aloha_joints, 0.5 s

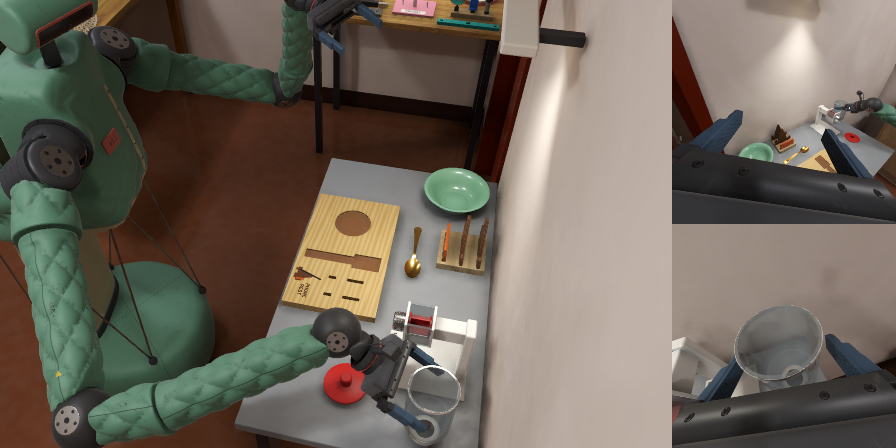R joints 41 62 -24 96 -146 62 39, 908 -670 944, 81 -29 -51, -33 -94 0, 110. L joints 60 23 -19 121 -126 76 5, 763 73 1246, 71 -68 -17, -71 -68 -20, 110. Torso joints 523. Base. Camera 760 -1217 1958, -3 69 -72, 100 4 0
[1.040, 0.409, -0.340, 2.118, -2.207, 1.326, 0.080, 1.00, 0.714, 1.086, -0.423, 1.669, -2.543, 1.083, 0.684, 1.00, 0.523, 0.000, 0.000, 0.000]

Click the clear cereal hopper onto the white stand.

[1.041, 0.409, -0.340, 2.119, -2.207, 1.326, 0.080, 1.00, 0.729, 1.063, -0.434, 1.631, -2.555, 1.066, 0.668, 1.00, 0.523, 0.000, 0.000, 0.000]
